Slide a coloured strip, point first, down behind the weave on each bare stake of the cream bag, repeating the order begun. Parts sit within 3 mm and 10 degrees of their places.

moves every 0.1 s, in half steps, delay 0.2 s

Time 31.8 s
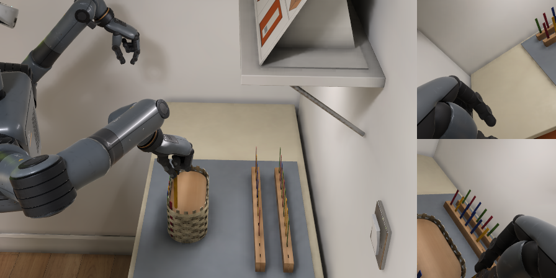C532 R485720565505600508591492541000t516539623i524550624m506545563r487542557e434658467 L443712703501600500401501484005t517468624i525439625m506456575r487460567e357728691

R501516503e505496504
R504518506e509494510
R504514508
R504512508
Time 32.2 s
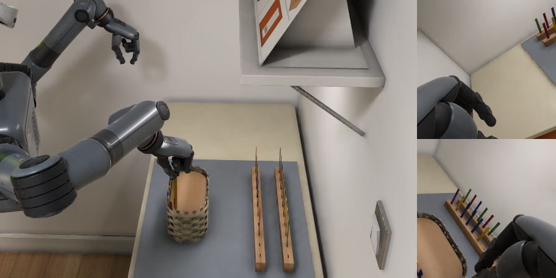C532 R486723565504600508591492540000t516539623i524550624m506545563r487542557e435657468 L443712703501600500401501484005t517468624i525439625m506456575r487460567e357728691

R504512506
R503516503
R500520500
R498514499
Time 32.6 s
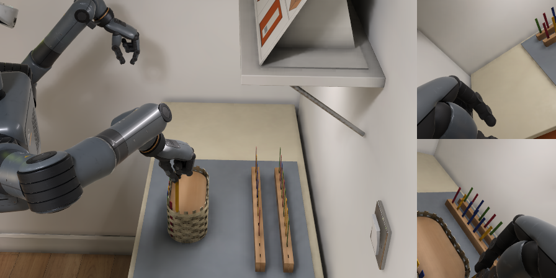C532 R486725567505600508591492541000t516539623i524550624m506545563r487542557e437658470 L443712703501600500401501484005t517468624i525439625m506456575r487460567e357728691

hold
hold
hold
R499518502t503510497r500501499
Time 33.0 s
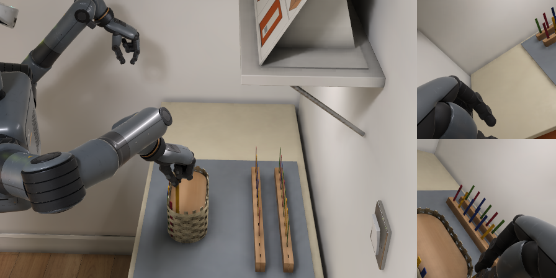C532 R486728567505600508591492540000t516539623i524550624m506545563r487542557e438658470 L443712703501600500401501484005t517468624i525439625m506456575r487460567e357728691

R499540502
R499560502
R499570502t502507498i499493498
R498566499t501502499i500498499
